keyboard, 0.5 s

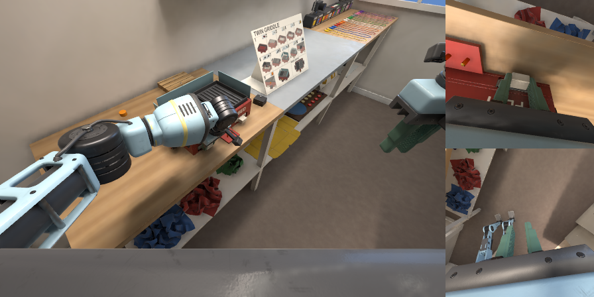R 327 255 221, 0 100 1, 100 0 0, 21. L -55 519 454, -26 94 24, -69 -1 -72, 31. Base. Head 0 50. Camera 548, 0 77 64, 100 0 0

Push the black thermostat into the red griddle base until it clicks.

L> d4 r8 s4 z13
